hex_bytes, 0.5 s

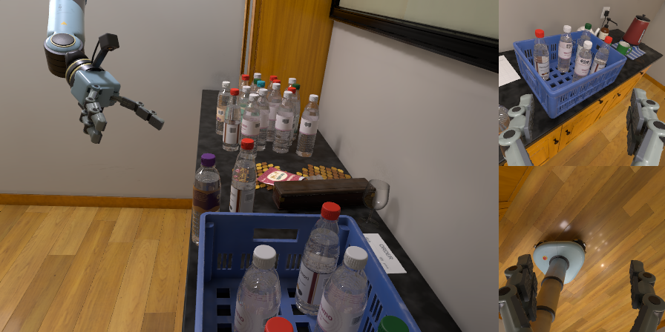R -497 283 2, 0 100 0, -64 0 -77, 104. L -179 244 595, 72 38 -59, -57 -15 -80, 104. Camera 1382, 4 44 89, 100 -9 0

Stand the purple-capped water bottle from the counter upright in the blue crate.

7FF80180080080080100088F64D91DAFC5A45ED000
